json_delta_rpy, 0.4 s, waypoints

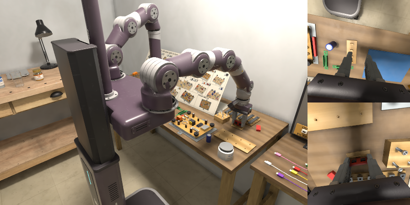R 590 -208 31, 0 0 -100, -9 100 0, 43. L 369 237 107, -2 -1 -100, 0 100 -1, 35. Base. Camera -324 -693 678, 51 72 -47, 80 -60 -5

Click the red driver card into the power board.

{"right": {"position": {"x": -10.2, "y": 5.5, "z": 57.4}, "rotation": {"roll": 0.0, "pitch": -0.1, "yaw": -0.5}, "grip": 0.35}, "left": {"position": {"x": 0.1, "y": 0.0, "z": -0.1}}}
